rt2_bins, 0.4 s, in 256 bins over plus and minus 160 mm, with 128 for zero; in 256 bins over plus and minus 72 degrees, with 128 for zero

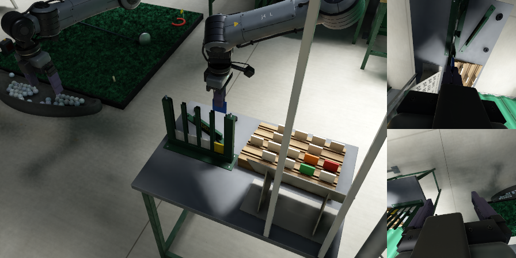R 501 -405 357, 0 0 -100, 0 -100 0, 94. L 294 111 289, 0 0 -100, -100 0 0, 5. Base. Camera 1054 428 1022, -61 -34 -72, -43 90 -6

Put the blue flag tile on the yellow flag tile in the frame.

0 128 128 128 128 128 128 0 128 127 119 128 128 128 255 128 128 128
